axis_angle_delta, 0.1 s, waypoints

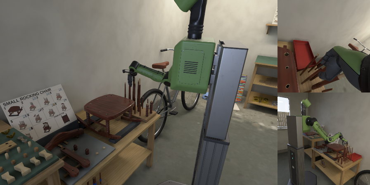R 536 -495 269, 3 -6 -100, 46 -88 6, 29, tips 15 25 124, 24 68 125, 6 69 125, -10 40 66. Base. Camera 17 917 838, 27 -88 -39, -95 -31 3

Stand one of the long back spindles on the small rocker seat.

position: -0.1 -0.1 -4.6; rotation: 0.01 -0.04 1.00 4.5; gripper: 2.8; thumb: 0.0 0.0 0.0; index: 0.0 -0.1 0.0; middle: 0.0 0.0 0.0; ring: 0.0 0.0 -0.1
base: 0.0 0.0 0.0
